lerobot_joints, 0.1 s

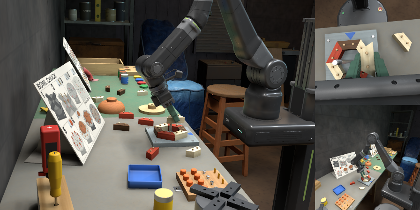R joints -13 48 89 7 73 10, 439 50 106, -51 0 -86, 1 100 0, 25. Torso joints 475. Base. Camera 790 1278 527, -21 -94 -28, -98 21 5
{"j1.pos": -13.2, "j2.pos": 47.6, "j3.pos": 89.0, "j4.pos": 7.2, "j5.pos": 73.1, "j6.pos": 9.7, "grip.pos": 23, "t1.pos": 474.7, "forward.pos": 0.0, "left.pos": 0.0, "turn_left.pos": 0.0}

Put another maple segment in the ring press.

{"j1.pos": -13.1, "j2.pos": 48.1, "j3.pos": 89.0, "j4.pos": 7.2, "j5.pos": 72.7, "j6.pos": 9.6, "grip.pos": 0, "t1.pos": 474.6, "forward.pos": 0.0, "left.pos": 0.2, "turn_left.pos": 0.0}
